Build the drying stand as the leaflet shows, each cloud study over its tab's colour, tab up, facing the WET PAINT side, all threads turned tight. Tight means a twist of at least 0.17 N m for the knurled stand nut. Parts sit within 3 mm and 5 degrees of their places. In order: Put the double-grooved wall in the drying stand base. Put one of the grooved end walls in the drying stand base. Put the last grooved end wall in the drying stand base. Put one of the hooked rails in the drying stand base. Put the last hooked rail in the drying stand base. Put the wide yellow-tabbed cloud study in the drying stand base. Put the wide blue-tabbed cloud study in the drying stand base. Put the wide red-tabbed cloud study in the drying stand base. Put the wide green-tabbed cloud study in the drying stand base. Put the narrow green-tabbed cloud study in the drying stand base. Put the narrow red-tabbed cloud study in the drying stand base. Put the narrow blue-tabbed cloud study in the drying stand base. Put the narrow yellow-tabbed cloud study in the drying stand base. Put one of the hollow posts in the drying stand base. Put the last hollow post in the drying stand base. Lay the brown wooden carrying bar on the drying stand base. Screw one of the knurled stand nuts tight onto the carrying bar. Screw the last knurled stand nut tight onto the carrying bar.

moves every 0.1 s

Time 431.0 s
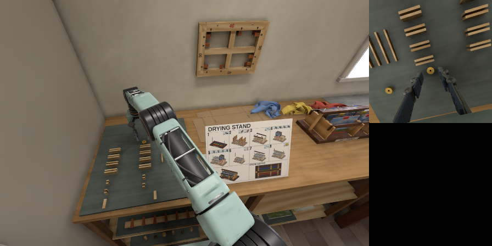C542 R437668407500600499401500484046e480574335

hold
hold
R500510501500499500500
R500519501
R500521500
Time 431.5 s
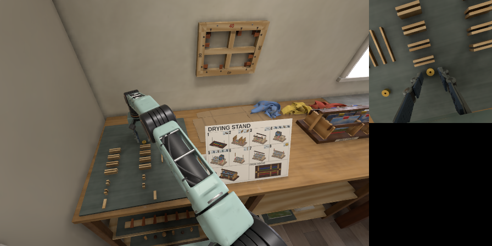C542 R437673407500600499401500483046e479577335

R500515500
R500510500
R500507500
hold
hold
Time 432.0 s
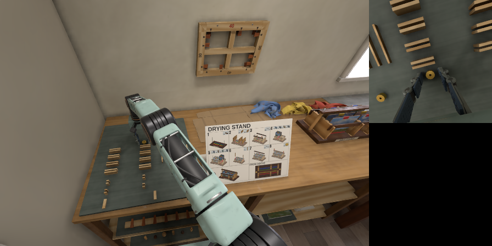C542 R437677407500600499401499483046e479580336

R500499500501500501468
hold
R500500500500500500500
hold
hold
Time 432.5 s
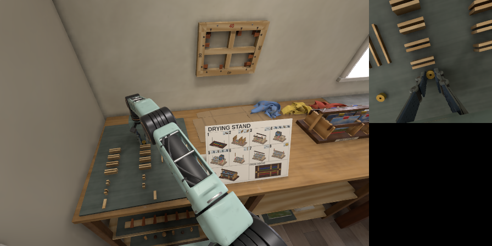C542 R437677407499600500401499483022e479579336

hold
R500497500
R500482500
R502466500
R511460500500497500500
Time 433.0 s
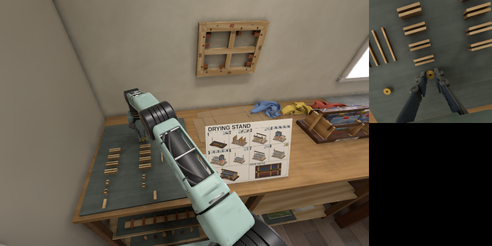C542 R438668408499600500401499483022e480574335

R521463501500494500500
R532469502499491500500
R539477502499489499500
R543484503499488499500
R545487503500487500500
